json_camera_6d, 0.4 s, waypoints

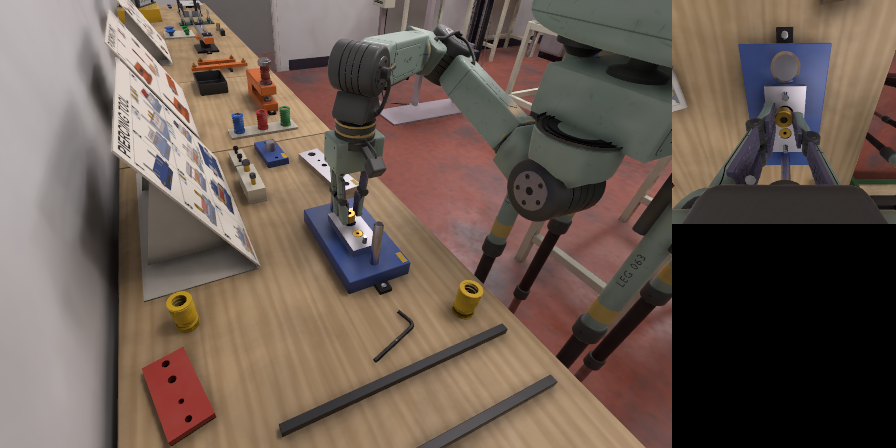R 25 -29 659, -3 77 64, 91 -24 33, 22. Base. Camera 477, 3 -77 -64
{"arm": {"position": [0.025, -0.029, 0.659], "rotation": [-0.403, -0.595, 0.695, 0.915, -0.236, 0.328], "gripper": 0.022}, "base": [0.000, 0.000, 0.000]}

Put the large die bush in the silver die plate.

{"arm": {"position": [0.026, -0.027, 0.661], "rotation": [-0.411, -0.598, 0.687, 0.911, -0.241, 0.335], "gripper": 0.000}, "base": [0.000, 0.000, 0.000]}
